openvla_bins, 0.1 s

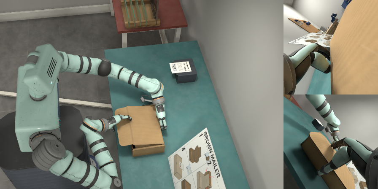R -101 148 1689, 37 38 85, 79 -60 -8, 81, tips 13 -10 103, 18 88 105, 3 89 106. L 105 160 1742, 16 81 56, -22 -53 82, 25, tips 13 -21 104, 18 -58 106, 4 -59 106. Base. Camera 1563, 3 -58 -81

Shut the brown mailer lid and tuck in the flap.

128 128 128 128 128 128 255 128 128 128 128 128 128 128 128 128 128 128 128 128 128 128 81 128 129 129 128 128 128 128 128 128 128 128 128
